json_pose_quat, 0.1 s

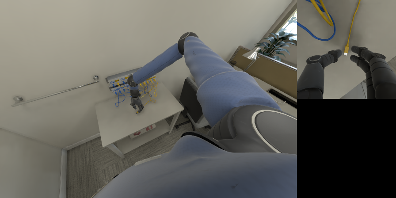R 674 -190 61, -1 0 -100, -83 -56 0, 25, tips 0 -24 177, 15 23 178, -15 22 178. Base. Head -27 51. Camera 126 -41 917, 56 -28 -78, -45 -89 0
{"arm": {"position": [0.674, -0.190, 0.061], "rotation": [0.001, -0.884, 0.468, 0.004], "gripper": 0.025, "thumb": [0.000, -0.024, 0.177], "index": [0.015, 0.023, 0.178], "middle": [-0.015, 0.022, 0.178]}, "base": [0.000, 0.000, 0.000], "head": [-0.470, 0.889]}

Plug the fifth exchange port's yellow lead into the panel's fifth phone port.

{"arm": {"position": [0.673, -0.190, 0.056], "rotation": [0.001, -0.882, 0.471, 0.004], "gripper": 0.024, "thumb": [0.000, -0.023, 0.176], "index": [0.015, 0.022, 0.178]}}
